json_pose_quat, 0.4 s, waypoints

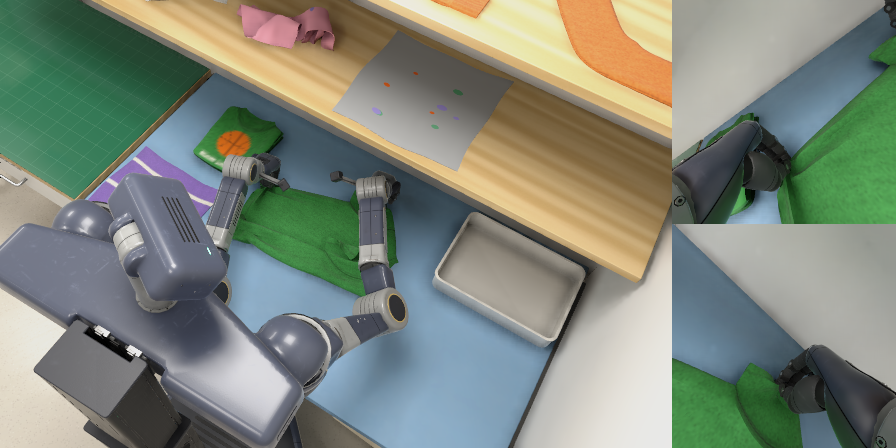R 687 -96 830, 1 0 -100, 99 12 1, 0, tips 13 51 120, 21 56 126, 4 53 124, -13 50 122, -28 51 109. L 587 174 817, 2 0 -100, -99 -12 -2, 0, tips 16 -49 120, 18 -58 126, 4 -52 124, -13 -50 122, -28 -52 110. Base. Camera -202 -395 2224, 47 21 -86, 50 -87 6
{"right": {"position": [0.687, -0.096, 0.830], "rotation": [0.004, 0.664, 0.747, 0.003], "gripper": 0.000, "thumb": [0.013, 0.051, 0.120], "index": [0.021, 0.056, 0.126], "middle": [0.004, 0.053, 0.124], "ring": [-0.013, 0.050, 0.122], "little": [-0.028, 0.051, 0.109]}, "left": {"position": [0.587, 0.174, 0.817], "rotation": [0.006, -0.748, 0.664, -0.005], "gripper": 0.000, "thumb": [0.016, -0.049, 0.120], "index": [0.018, -0.058, 0.126], "middle": [0.004, -0.052, 0.124], "ring": [-0.013, -0.050, 0.122], "little": [-0.028, -0.052, 0.110]}, "base": [0.000, 0.000, 0.000]}

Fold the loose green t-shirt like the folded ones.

{"right": {"position": [0.670, -0.098, 0.857], "rotation": [0.020, 0.664, 0.747, 0.018], "thumb": [0.020, 0.073, 0.106], "index": [0.020, 0.034, 0.116], "middle": [0.004, 0.046, 0.120], "ring": [-0.013, 0.051, 0.122]}, "left": {"position": [0.581, 0.175, 0.827], "rotation": [0.020, -0.748, 0.664, -0.013], "thumb": [0.020, -0.072, 0.107], "index": [0.020, -0.036, 0.116], "middle": [0.004, -0.046, 0.120], "little": [-0.028, -0.051, 0.110]}}
